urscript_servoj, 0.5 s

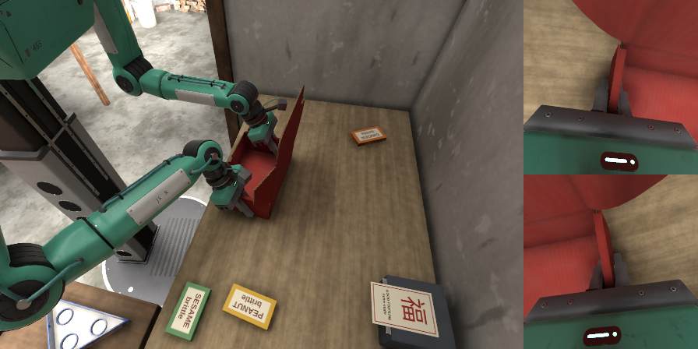R joints 11 23 -57 101 -7 -79 76, 456 -116 22, 47 -13 -87, -27 -96 -1, 12. L joints -3 0 -17 96 -3 -63 3, 525 108 24, 49 -12 -86, -25 -97 0, 10. Torso joints 842. Base. Camera 534 -483 633, -7 62 -78, 100 7 -3
servoj([0.1861, 0.4049, -0.9958, 1.7684, -0.1189, -1.3820, 1.3249]) # right
rq_move(228) # right
servoj([-0.0442, -0.0044, -0.2986, 1.6681, -0.0447, -1.1035, 0.0487]) # left
rq_move(233) # left
set_torso([0.842])
set_base([0.000, 0.000, 0.0000])

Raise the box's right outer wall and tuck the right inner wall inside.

servoj([0.1749, 0.3959, -1.0072, 1.7211, -0.1655, -1.3321, 1.3511]) # right
rq_move(232) # right
servoj([-0.0531, -0.0069, -0.3006, 1.6623, -0.0542, -1.0787, 0.0562]) # left
set_torso([0.839])
set_base([0.000, 0.000, 0.0002])
